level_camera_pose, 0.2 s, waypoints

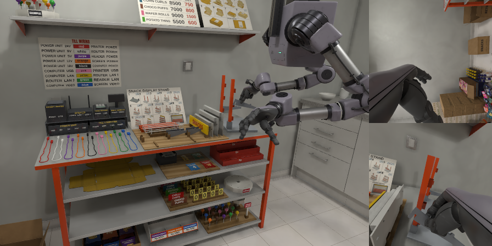R 382 320 1555, -37 92 13, -1 -15 99, 0, tips 15 40 123, 21 53 126, 5 52 125, -12 43 56, -28 40 51. L 258 280 758, -10 51 -85, 98 21 1, 96, tips 15 12 123, 26 -105 124, 5 -106 125, -16 -106 122, -40 -102 103. Base. Camera 555, 1 29 96, 100 -2 0
R595580639463592513499485599000t500500500i500500500m500500500r500500500l500500500 L564570440490551415598521501096t500500500i500500500m500500500r500500500l500500500 B500500500

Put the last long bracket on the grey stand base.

Rt508539476i498474486m500481488r500499500 L565570440490551415598521501096 B465470480
